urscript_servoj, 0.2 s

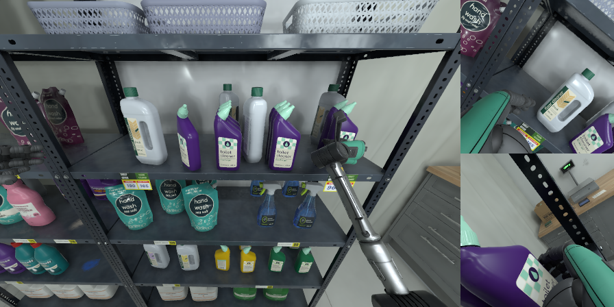R joints 34 19 -10 100 -38 -80 127, 618 -394 74, 95 -21 -25, -22 -98 0, 83, tips 17 -3 124, 22 95 126, 4 94 126, -13 93 122, -27 92 108. L joints -6 33 65 133 87 -82 63, 338 395 149, 55 -79 -26, -82 -57 0, 96, tips 15 17 120, 21 -110 122, 4 -111 122, -12 -112 119, -28 -109 99. Torso joints 430. Base. Camera 93 2 299, 89 1 -46, 1 -100 0
servoj([0.5917, 0.3392, -0.1713, 1.7537, -0.6587, -1.3971, 2.2235]) # right
rq_move(35) # right
set_thumb([0.017, -0.003, 0.124]) # right
set_index([0.022, 0.095, 0.126]) # right
set_middle([0.004, 0.094, 0.126]) # right
set_ring([-0.013, 0.093, 0.122]) # right
set_little([-0.027, 0.092, 0.108]) # right
servoj([-0.1058, 0.5727, 1.1260, 2.3128, 1.5239, -1.4231, 1.0909]) # left
rq_move(0) # left
set_thumb([0.015, 0.017, 0.120]) # left
set_index([0.021, -0.110, 0.122]) # left
set_middle([0.004, -0.111, 0.122]) # left
set_ring([-0.012, -0.112, 0.119]) # left
set_little([-0.028, -0.109, 0.099]) # left
set_torso([0.430])
set_base([0.000, 0.000, 0.0000])

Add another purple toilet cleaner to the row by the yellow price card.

servoj([0.5897, 0.3356, -0.1674, 1.7684, -0.6546, -1.4091, 2.2162]) # right
rq_move(30) # right
set_thumb([0.018, -0.003, 0.125]) # right
set_index([0.022, 0.098, 0.126]) # right
set_middle([0.004, 0.097, 0.126]) # right
set_ring([-0.013, 0.096, 0.122]) # right
set_little([-0.027, 0.095, 0.107]) # right
servoj([-0.1057, 0.5727, 1.1271, 2.3133, 1.5246, -1.4238, 1.0912]) # left
set_thumb([0.015, 0.018, 0.121]) # left
set_index([0.021, -0.113, 0.121]) # left
set_middle([0.004, -0.112, 0.122]) # left
set_base([0.000, 0.000, -0.0001])
